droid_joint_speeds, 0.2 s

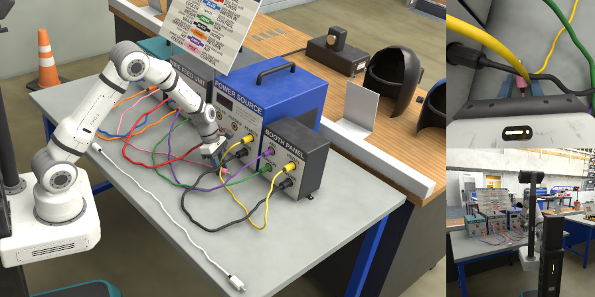R joints -12 34 105 -38 34 91, 632 42 15, 26 -30 -92, -75 -66 0, 32. Torso joints 459. Base. Camera 35 -1289 1162, 33 74 -59, 93 -36 7

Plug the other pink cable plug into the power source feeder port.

[0.00, 0.01, -0.02, 0.01, 0.01, -0.02, 1.00, 0.000, 0.000, 0.000, 0.00]
